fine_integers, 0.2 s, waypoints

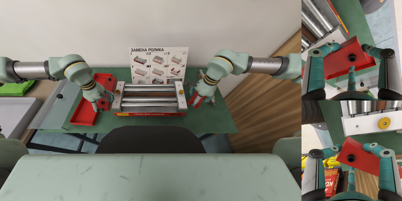R 397 -255 191, 0 0 -100, 79 -61 0, 59, tips 0 -35 146, 35 20 146, -33 18 146. L 374 255 189, 0 0 -100, -100 1 0, 59, tips 0 35 146, 36 -21 146, -32 -18 146. Base. Head 0 57. Camera 96 -1 659, 54 0 -84, 0 -100 0
39740,-25464,19081,-28138,-13887,9,5912,0,-3515,14580,3476,1976,14622,-3272,1839,14602,37368,25492,18945,22097,-22269,29,5940,0,3527,14583,3556,-2062,14590,-3185,-1830,14596,0,0,0,-8,9994

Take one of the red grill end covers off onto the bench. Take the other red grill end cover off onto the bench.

38737,-30463,18081,-30938,-5675,53,4471,0,-975,13613,15,58,13029,128,140,13002,33371,29495,15945,22226,-22227,-107,4459,0,957,13614,222,-224,13181,71,8,12962,-20,20,2,-18,9985
